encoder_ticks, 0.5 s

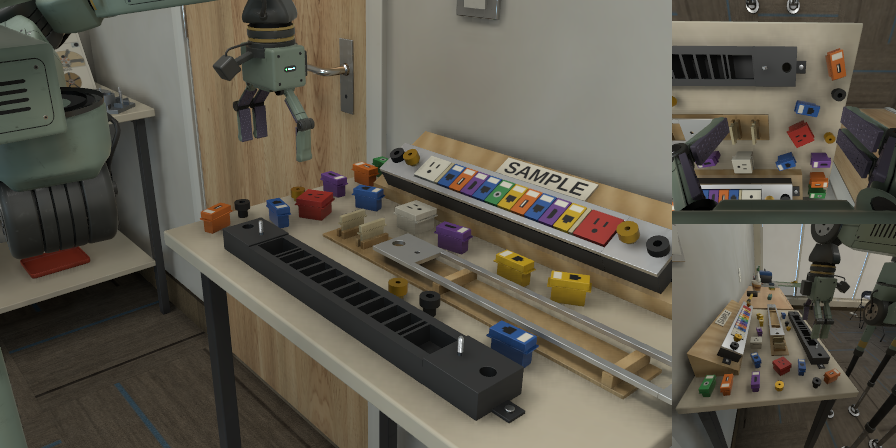R joints -83 112 64 124 -123 -98 -49, 556 76 139, 0 1 -100, 0 100 1, 120. Torso joints 612. Base. Camera 51 -738 438, 55 73 -40, 80 -61 -2
1108,3322,2775,3460,654,937,1492,120,612,0,0,2048

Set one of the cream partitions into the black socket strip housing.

1285,3314,2767,3494,647,948,1284,120,612,0,0,2048
